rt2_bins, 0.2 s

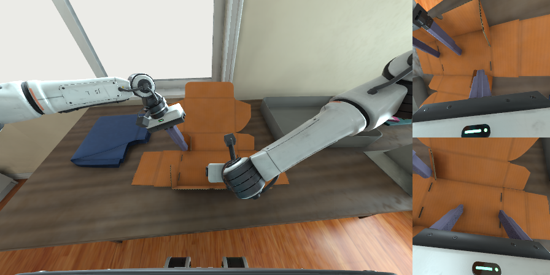R 414 -70 819, 55 0 -83, 0 -100 0, 108. L 490 87 859, -8 -36 -93, -4 93 -36, 0. Base. Head 0 47. Camera 147 0 1278, 68 0 -73, 0 -100 0

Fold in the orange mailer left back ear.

0 128 128 128 128 128 128 40 132 151 144 140 128 128 255 128 128 128 128 128
